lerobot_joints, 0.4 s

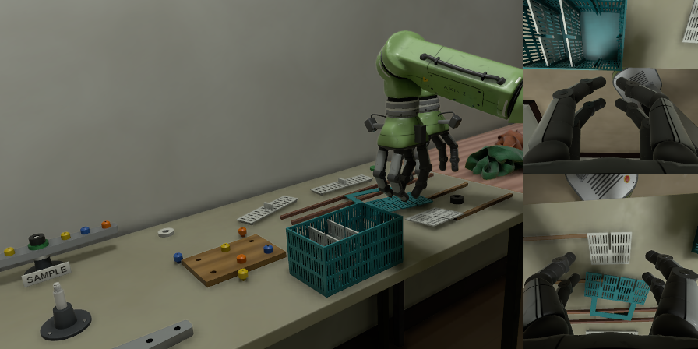R joints 7 -31 67 72 122 150 60, 394 -219 127, -10 7 -99, 61 80 -1, 100, tips 18 -58 147, 18 58 146, -18 58 146, -18 -58 147. L joints -22 -27 81 53 127 138 -156, 436 53 170, 0 0 -100, -58 -81 0, 13, tips 18 15 146, 18 -15 147, -18 -15 146, -18 15 146. Torso joints 815. Base. Camera 344 937 488, 38 -88 -29, -92 -37 -9
{"right_j1.pos": 6.5, "right_j2.pos": -31.3, "right_j3.pos": 66.5, "right_j4.pos": 72.1, "right_j5.pos": 121.8, "right_j6.pos": 149.9, "right_j7.pos": 60.3, "right_grip.pos": 79, "right_thumb_x.pos": 18.4, "right_thumb_y.pos": -58.1, "right_thumb_z.pos": 146.8, "right_index_x.pos": 18.4, "right_index_y.pos": 57.9, "right_index_z.pos": 146.4, "right_middle_x.pos": -18.4, "right_middle_y.pos": 58.0, "right_middle_z.pos": 146.5, "right_ring_x.pos": -18.4, "right_ring_y.pos": -58.0, "right_ring_z.pos": 146.7, "left_j1.pos": -22.1, "left_j2.pos": -26.6, "left_j3.pos": 81.2, "left_j4.pos": 53.3, "left_j5.pos": 127.2, "left_j6.pos": 138.3, "left_j7.pos": -156.1, "left_grip.pos": 11, "left_thumb_x.pos": 18.4, "left_thumb_y.pos": 14.7, "left_thumb_z.pos": 146.3, "left_index_x.pos": 18.4, "left_index_y.pos": -14.7, "left_index_z.pos": 146.6, "left_middle_x.pos": -18.4, "left_middle_y.pos": -15.0, "left_middle_z.pos": 146.4, "left_ring_x.pos": -18.4, "left_ring_y.pos": 14.9, "left_ring_z.pos": 146.4, "t1.pos": 814.6, "forward.pos": 0.0, "left.pos": 0.0, "turn_left.pos": 0.0}

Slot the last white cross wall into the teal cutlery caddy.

{"right_j1.pos": 6.7, "right_j2.pos": -26.7, "right_j3.pos": 53.8, "right_j4.pos": 72.1, "right_j5.pos": 134.5, "right_j6.pos": 132.9, "right_j7.pos": 72.5, "right_grip.pos": 80, "right_thumb_x.pos": 18.4, "right_thumb_y.pos": -58.3, "right_thumb_z.pos": 146.8, "right_index_x.pos": 18.4, "right_index_y.pos": 58.2, "right_index_z.pos": 146.4, "right_middle_x.pos": -18.4, "right_middle_y.pos": 58.1, "right_middle_z.pos": 146.4, "right_ring_x.pos": -18.4, "right_ring_y.pos": -58.1, "right_ring_z.pos": 146.2, "left_j1.pos": -22.1, "left_j2.pos": -26.8, "left_j3.pos": 82.3, "left_j4.pos": 52.9, "left_j5.pos": 126.5, "left_j6.pos": 139.3, "left_j7.pos": -156.9, "left_grip.pos": 11, "left_thumb_x.pos": 18.4, "left_thumb_y.pos": 14.8, "left_thumb_z.pos": 146.3, "left_index_x.pos": 18.4, "left_index_y.pos": -15.1, "left_index_z.pos": 146.2, "left_middle_x.pos": -18.4, "left_middle_y.pos": -15.2, "left_middle_z.pos": 146.4, "left_ring_x.pos": -18.4, "left_ring_y.pos": 15.1, "left_ring_z.pos": 146.5, "t1.pos": 809.7, "forward.pos": 0.2, "left.pos": 0.0, "turn_left.pos": 0.0}
